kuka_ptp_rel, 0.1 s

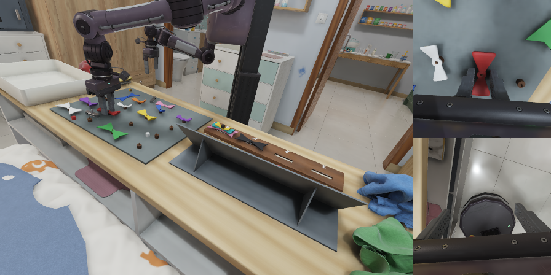R joints 5 0 -19 107 5 -112 30, 442 -110 835, 0 0 -100, -26 -96 0, 110. L joints 67 61 -81 73 -76 -7 78, 495 435 808, -1 0 -100, 36 93 0, 25. Torso joints 728. Base. Camera 184 1130 1157, -9 -84 -53, -99 3 12

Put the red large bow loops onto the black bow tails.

L: PTP_REL {A1 -0.02, A2 0.07, A3 0.00, A4 0.22, A5 0.02, A6 -0.20, A7 0.16}
L: GRIP(19.0)
